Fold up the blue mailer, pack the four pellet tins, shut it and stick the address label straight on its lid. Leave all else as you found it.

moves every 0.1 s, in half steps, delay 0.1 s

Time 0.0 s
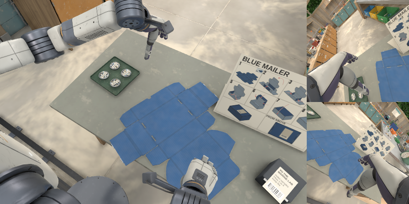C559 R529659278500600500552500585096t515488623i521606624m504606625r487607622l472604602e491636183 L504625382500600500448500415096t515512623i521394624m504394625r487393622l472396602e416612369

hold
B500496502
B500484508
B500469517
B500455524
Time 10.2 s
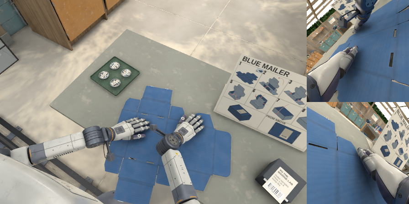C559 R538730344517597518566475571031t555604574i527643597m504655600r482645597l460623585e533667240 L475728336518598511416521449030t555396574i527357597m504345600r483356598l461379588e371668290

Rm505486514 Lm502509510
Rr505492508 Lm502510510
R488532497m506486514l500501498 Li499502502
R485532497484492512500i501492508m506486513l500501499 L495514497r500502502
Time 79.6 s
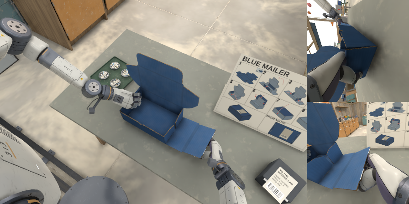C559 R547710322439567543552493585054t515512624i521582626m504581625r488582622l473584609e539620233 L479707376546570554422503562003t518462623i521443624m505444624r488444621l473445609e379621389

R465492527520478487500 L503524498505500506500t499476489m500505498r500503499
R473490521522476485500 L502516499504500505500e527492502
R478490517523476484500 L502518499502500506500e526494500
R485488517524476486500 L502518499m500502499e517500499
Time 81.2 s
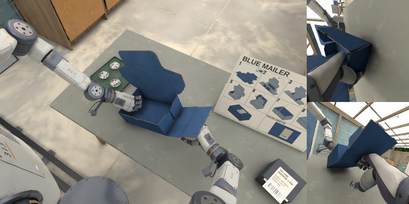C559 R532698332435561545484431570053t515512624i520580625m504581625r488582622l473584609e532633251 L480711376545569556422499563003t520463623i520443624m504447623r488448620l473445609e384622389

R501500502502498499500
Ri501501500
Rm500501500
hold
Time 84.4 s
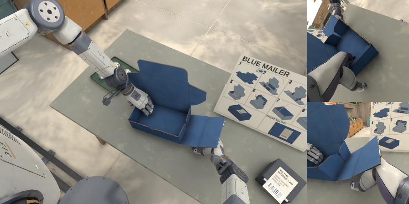C559 R549710325437567539546492588054t515512624i521581626m504582625r488582622l473584609e539622239 L484713368502598517415493552075t516498624i521408625m504408625r488408621l473408608e419597384

L497520500
L497518500
Ri501501500 L497516500
Li501498500
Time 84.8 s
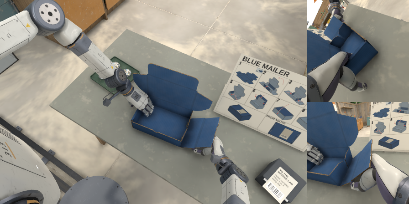C559 R549710325437567539546492588054t515512624i520581626m504582625r488582622l473584609e539622239 L484715368502599517415493552075t516498624i521407625m504408625r488408621l473408608e419598384

hold
Li501499500
Li501499501
hold
R500502500 L497514500501500504500
R499502498 L496514498499496506500
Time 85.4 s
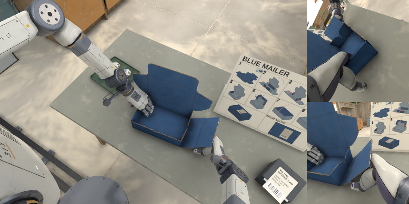C559 R549710325437567539546492588054t515512624i521581626m504582625r488582622l473584609e539622239 L484715368503599517415494552075t516498624i521408626m504408625r488408621l473408608e418599384

R496502498500502500500 L493516498498492507500i502499500
R492500496 L492516496496488508500
R489500496500502500500 L489516496493484511500
R485502494500502500500 L486518496491484512500i502500500e506504495
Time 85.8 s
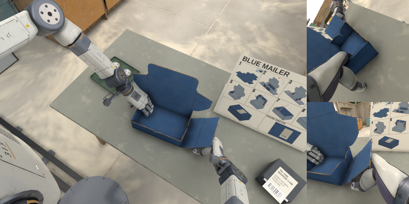C559 R548710324437567540547492588055t515512624i521583625m504582625r488582622l473584609e539622237 L484715368500599512412494547076t516498624i521407626m504408625r488408621l473407608e418598384

R479502493500504500500i500498500 L482518496490488510500i502501500
R473502488500506500500 L478518497493492511500i502502500
R462500487500508500500 L470516498496498508500i502504500
R455500485500510500500 L464516500501506507500
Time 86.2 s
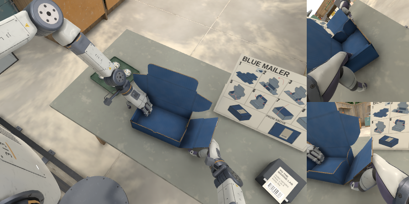C559 R544710322439567542550492586055t515512624i521582625m504582625r488582622l473584609e539621232 L482715367496600506409494540078t516498624i521404625m504407625r488408621l473407608e417599385

R450500481500512500500 L462516504501512507500i501505501m500502501
R450500481500512500500 L464516506501514504500
R450502481500512500500i501499500 L464516506501514504500i500505501l499498499
R451502483500510500500 L462516504502512506500i500506501
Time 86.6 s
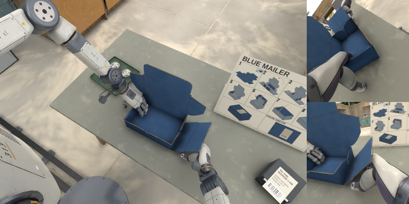C559 R535710319442567547557492582054t515512624i521581625m504582625r488582622l473584609e537623221 L476715368496600505411494545076t515498624i522406625m504408625r488408621l473407608e412599387

R458500485502506499500 L464516506502512506500i500506501
R470498491503500498500i501500500 L465516504502510506500m501501501l499497499
R496498508511488494500 Li499506500
R521496524515474490500 L486518501502504506500i499507500l499496499
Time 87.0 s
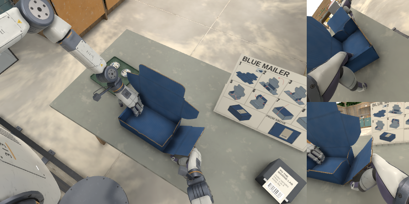C559 R526710315445567550561491579054t515512624i521580625m504582625r488582622l473584609e533627212 L471715369496600506415494552076t515498624i522406625m503408625r488408621l473408608e408599389

R534494530516466488500 L491518502l500499500
R532492528514464486500i500502500 Li500506501m502501501l500501500
R524490524517466486500
R513488523520468487500
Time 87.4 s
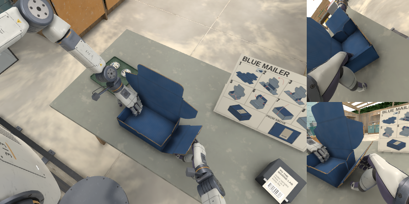C559 R531709320441566545542478588053t515512624i521580625m504582625r488582622l473584609e536625223 L471715369496600506415493553075t515498624i521408625m503409625r488408621l472406607e408599389

R501488517523472487500i500503500
R494484515524474486500 Lm501500501
R490484513524476486500i501503500
R490486510521480488500 Li499505500
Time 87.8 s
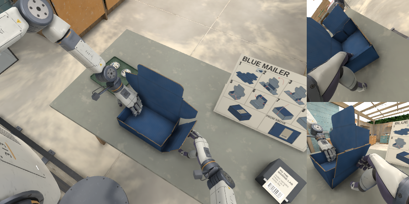C559 R532706323438566543520460590054t515512624i521581625m504582625r488582622l473584609e536627231 L470715369496600506415494553075t515498624i521408625m504409625r488408621l472407607e408599389

R492492509515486493500
R497496505510492497500
R498498504504496499500 Li499504501
hold
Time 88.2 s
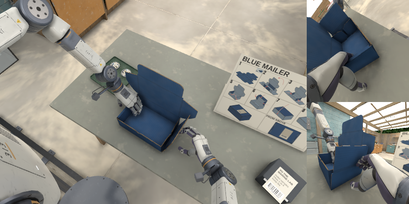C559 R531703324437564544508449586054t515512624i521581625m504582625r488582622l473584609e535629234 L470715369496600506415494553074t515498624i521409625m504409625r488408621l472407607e408599389

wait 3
Li500503500m500500501
hold
R501502504
Ri500501500
Lm501499501
Li500502500
hold
hold
R500500503502496499500 Li501502501
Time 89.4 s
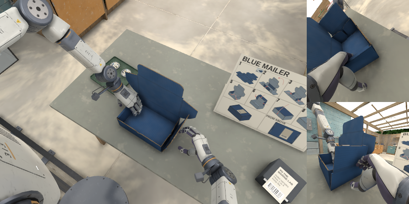C559 R531703325437564544507448585054t515512624i521581625m504582625r488582622l473584609e535630235 L470715369496600506415494553075t515498624i521409625m504408625r488408621l472407607e408599389

R498498504505494496500
R496492508512488493500
R495486509518484491500 Li500502500
R491482512523478490500 Lm500500501
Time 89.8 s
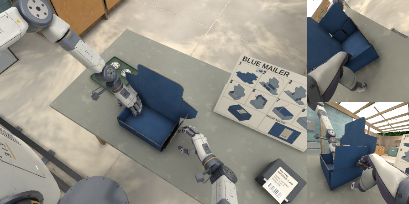C559 R530702325437564544502445583054t515512624i521581625m504582625r488582622l473584609e535630236 L470715369496600506415494553075t515498624i521409626m504408625r488408621l472407607e407599389

R489482511526476487500 Li500501500
R486484511527474486500i500501501
R480486510526474485500
R475490510525474483500
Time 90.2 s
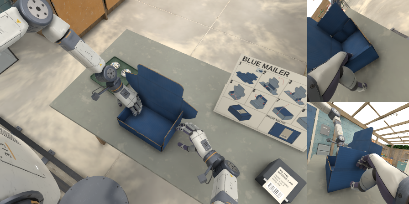C559 R528699327435562545484432571054t515512624i521581625m504582625r488582622l473584609e533632242 L470715369496600506415494553075t515498624i521409625m504408625r488408621l472407607e408599389

R469494509525476483500
R463496514521476481500 Li501501500
R459500519514476476500i501503500e505484522
R463502521506482469500e516472510 Li501500500
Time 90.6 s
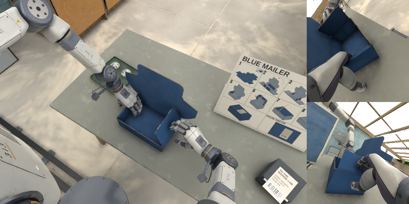C559 R522697329435562544464424554054t515512624i520580626m504582625r488582622l473584609e532633247 L470715369496600506415493553074t515498624i521409625m504408625r488408621l472407607e407599389

R468506520501488466500i501502499e520464497
R478508517494496464500i500499499
R486508514490500462500
R493508511489502460500 Lm499500502
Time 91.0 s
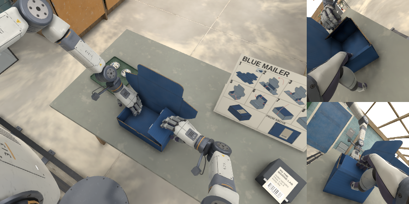C559 R516697332447575540443434548054t515512624i521582625m504581625r488582622l473584609e536626247 L470715369496600506415494553075t515498624i521409625m504408625r488408621l472407607e408599389

R493508511490502462500
R494510512490502462500 Li501500501
R494510512490502462500
R496510514490500462500
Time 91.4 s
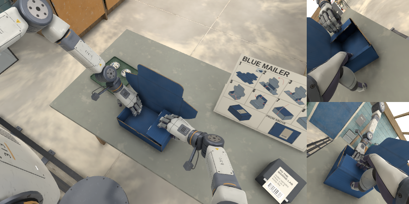C559 R515699334470589535428455553054t515512624i521582625m504581625r488582622l473584609e540617245 L470715369496600506415493553075t515498624i521409626m504408625r488408621l472407607e408599389

R497510512492500463500 Lm500500501
R497510512491500466500i500499501
R497510510492500471500 Li500499499
R498508507495500478500
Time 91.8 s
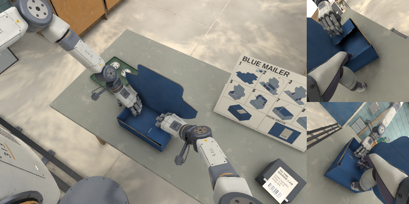C559 R515701335495596529420479556055t515512624i521582625m504582625r488582622l473584609e542608249 L470715369496600506415494553075t515498624i521409626m504408626r488408621l472407607e407599389

R499506506497500487500
R501504504498500494500
Ri499499500
hold
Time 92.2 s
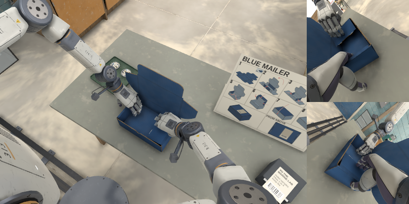C559 R515702336506596527418489556055t515512624i521581626m504582625r488582622l473584609e543603253 L470715369496600506416494553075t515498624i521408625m504408625r488408621l472407607e408599389

Lm501501501
Rt499501500i500499499
R502510506496500495500t499500500i500495499m500495500r500495500l500495500
R501522512489500486500
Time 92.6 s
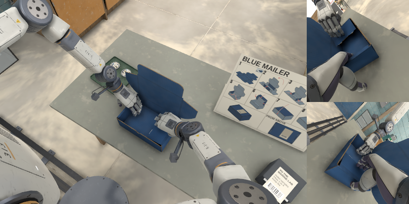C559 R515702336506596527418489556055t515512624i520582626m504582625r488582622l473584609e543603253 L470715369496600506416493553075t515498624i521408625m504408625r488408621l472407607e408599389

R504530515488500484500m500495500r500495500l500495500
R508530514494500489500i500501500m500495500r500495500l500495500
R512528509501500494500t500501500m500495500r500495500l500495500
R515524506505500496500t501507500i500497501m500499500 Li499500501m501502502
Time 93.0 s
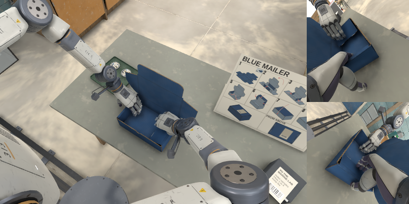C559 R516707338514597521417500556051t515511624i521579625m504575625r488575622l473576609e540602261 L470715369496600506416494553076t515498624i521408625m504407625r488408621l472407607e408599389

R517520505505500496500t501508499i500495500m500499499
R515518506505500496500
R512516506505500496500t500506499i500494499m500496499r500497500l500497500
R512514506505500496500
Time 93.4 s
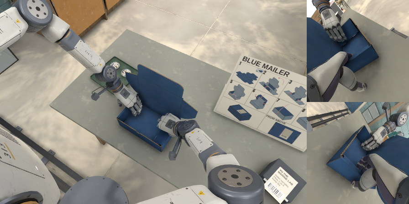C559 R518710339516596524417500556043t516518624i521577625m504574625r488572622l473574609e540605260 L470715369496600506415494553075t515498624i521409626m504408626r488408621l472407607e407599389

R514510504505500496500t500505500i500495500m500497500r500497500l500497500
R512506503505500496500m500498500r500498500l500498500 Li499499499m501502501
R511502501t500503500i500496500m500497500r500497500l500497500
R508500501503500498500t500503500i500495499m500497500l500497500
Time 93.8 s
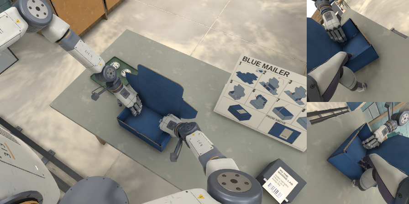C559 R521712339518594528417500556035t516522623i521573625m504571625r488569622l473571609e540608258 L470715369496600506416494553075t515498624i521408626m504408626r488408621l472407607e407599389

R508500501505500496500t500503500m500497500r500497500l500497500
R507500499505500496500t500503500i500495500m500497500
R507500499t500503500i500495500m500496500r500498500l500498500
Rt500504499i500494499m500496499r500497500l500498500
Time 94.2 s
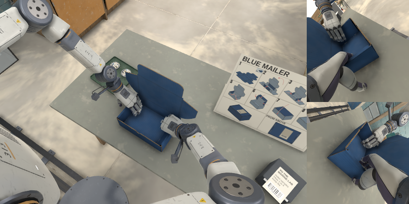C559 R522711339520593530417500556030t516526624i521571625m504569625r488566622l473567609e541608256 L470715369496600506415494553075t515498624i520408625m504408625r488408621l472407607e408599389

Rt500506499i500493499m500495499r500497500l500497500
R501502502t500506499i500492499m500495499r500497500l500497500 L501502502500500500500i501500500
Rt500506499r500497499
Rt500509498i499492498m500495499r500497499l500498500
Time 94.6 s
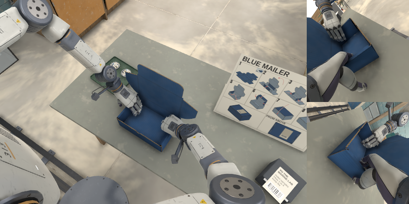C559 R522711339521593531417500556023t516529623i521568625m504566625r488563622l473564609e541609256 L470715369497600506415494553075t515498624i521408625m504408626r488408621l472407607e407599389

Rt501512497i499492498m500495499l500498500 Lm500500499
Rt501513497i499492498m500495499
Rt501514496i500491498m500495499 Lm499500499
Rt501516496i500490498m500494499l500499500 Lm499500500
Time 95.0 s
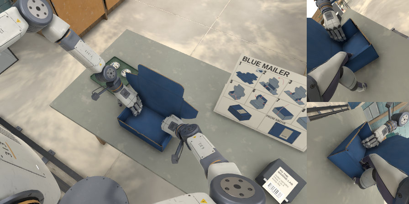C559 R522711339521593531417500556021t516529623i521566625m504564625r488562622l473562609e541608256 L470715369497600506415494553075t515498624i521408625m505409625r488408621l472407607e407599389

Rt502517495i500490497m500494498r500498499l500498500
R500500497t502519494i500489497m500493498 Lm500499500
R502500496t502520494i499488497m501492498
R505500496t502521493i499487497
hold
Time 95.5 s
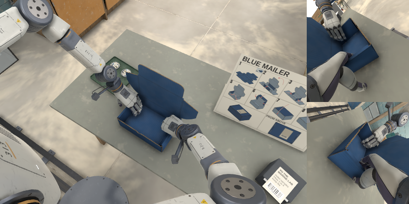C559 R522711339521593531417500556020t516530624i521566626m504564626r487561621l473560609e541608255 L470715369496600506415494553075t515498624i521408625m504408625r488408621l472407607e407599389

R503500500t502523492i500485496m500491497 Ll500497499
hold
Rt502525491i499484495m500490496
Rt502526490i499484494 Li499501500m500501501l500501500
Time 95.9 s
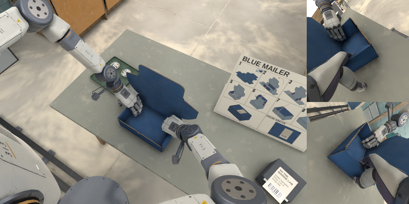C559 R523711339520593531417500556019t516530624i521565626m504564626r488561621l473560609e541608255 L470715369496600506415494553076t515498624i521408625m504407625r488408621l472404606e407599389

hold
Rt503528489i499483494m501490496
R500500500 Ll500502501
R500498500t503530487i499482494m500488496l499497500 Lm500502500l500501501
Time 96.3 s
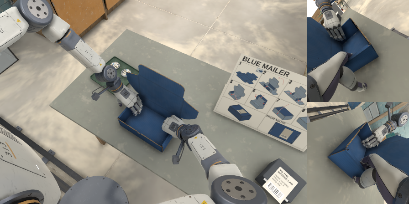C559 R523711339521593531417500556017t516531624i521564625m504562626r488561621l473560609e541608255 L470715369496600506415494553075t515498624i520408625m504408626r488408621l472405606e407599389

R497498500t503530487i500482494r500498500 Li501500500
R497498500t503530486i500482493m500488495l500497500
Rt503529487i499483494m501489496r500497499l500498500 Lm500499500
Rm501490496r500497499l501497499 Lm500497500
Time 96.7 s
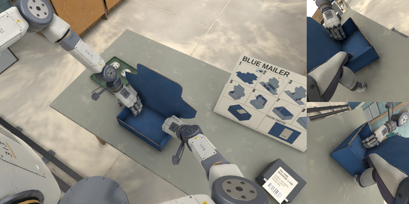C559 R523711338521593531417500556004t516538622i521557624m504557624r488559621l472558609e541608255 L470715369496600506415494553073t515498624i521409625m504411625r488408621l472406607e407599389

hold
Rt503525488i500487495l501497499
R500500503504502499500t503523490i500489496m501492497r500499500l500498500 Lm500497500
R500500500508502497500t503521491i500490496 Li500499501m500497501
R499500498513502494500t502519492i499491496m500493497
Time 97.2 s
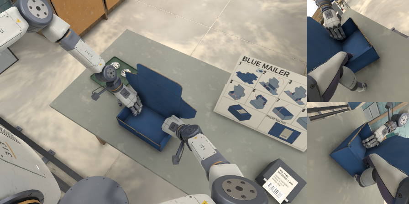C559 R523711339521593531417500556004t516538622i521556624m504557625r487558620l472557609e541608255 L470715369496600506415494553074t515498624i521409625m504409625r488408621l472406607e407599389

R499498498518502494500l501497499
R499498498524502491500t502518493i499492497
R500498500529502488500t502517493
R502500499530502486500i500493498 Li500498499
